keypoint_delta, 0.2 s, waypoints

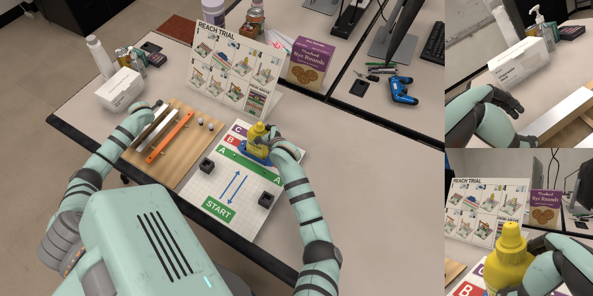R 86 832 559, -58 72 39, 55 -1 84, 46, tips 13 8 105, 17 66 105, 3 67 106. L -369 908 711, 16 96 25, 83 0 -55, 38, tips 13 -14 104, 17 -65 105, 3 -65 105. Base. Camera 975, -5 85 52, 100 6 0

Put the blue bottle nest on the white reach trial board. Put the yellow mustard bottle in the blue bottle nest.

R500500500498501496502501503t500500500i500501500m500501500 L503517505505500497497501502t500500500i500500500m500501499 B500500500
